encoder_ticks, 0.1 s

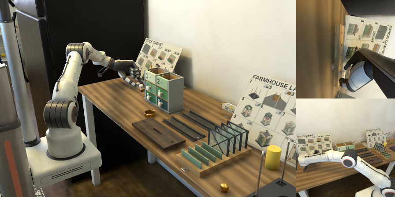R joints -53 52 62 -92 85 16, 674 413 42, 28 -77 -57, 94 34 0, 21, tips 21 37 176, 22 97 178, 9 62 105, -14 57 93, -31 56 85. Torso joints 363. Base. Camera -218 -1162 694, 48 78 -39, 85 -53 -2
1448,2639,2748,1000,3012,2230,21,21,37,176,22,97,178,9,62,105,-14,57,93,-31,56,85,363,0,0,2048

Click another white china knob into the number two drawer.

1449,2640,2747,1001,3012,2230,19,21,39,177,22,93,178,9,62,105,-14,57,93,-30,56,84,363,0,0,2048
